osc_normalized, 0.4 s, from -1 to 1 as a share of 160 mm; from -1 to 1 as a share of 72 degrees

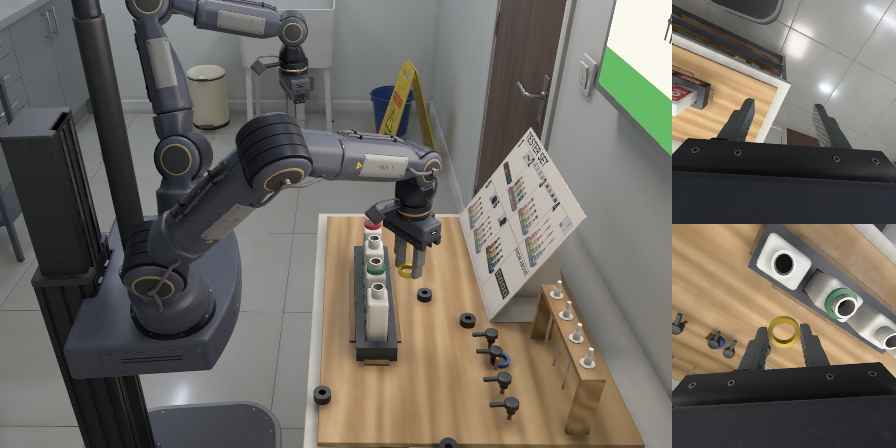R 519 -140 180, 0 0 -100, -52 85 0, 37. L 320 328 295, 0 0 -100, -23 97 0, 67. Base. Camera 292 -1119 907, 7 84 -53, 100 -9 0

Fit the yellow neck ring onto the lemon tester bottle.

[-0.188, 0.544, 0.075, 0.001, -0.004, 0.095, 0.56, 0.000, 0.000, 0.000, 0.000, 0.000, 0.000, -0.23, 0.000, 0.000, 0.000]
